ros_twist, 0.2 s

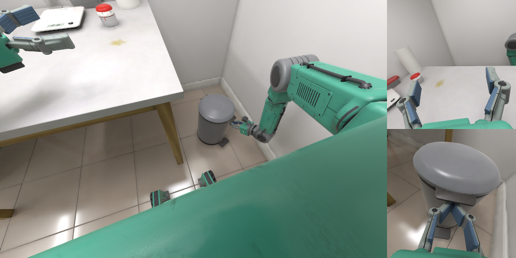R 455 -415 331, 80 32 -50, 37 -93 0, 0. L 514 145 906, 53 -84 -7, -84 -52 -13, 116. Base. Camera 106 -23 1028, 48 -17 -86, -34 -94 0

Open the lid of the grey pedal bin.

right_twist: {linear: {x: 0.006, y: 0.006, z: 0.074}, angular: {x: 0.00, y: 0.00, z: 0.00}}
right_gripper: {position: 0.000}
left_twist: {linear: {x: 0.000, y: 0.000, z: 0.000}, angular: {x: 0.00, y: 0.00, z: 0.00}}
left_gripper: {position: 0.116}
cmd_vel: {linear: {x: 0.000, y: 0.000}, angular: {z: 0.00}}
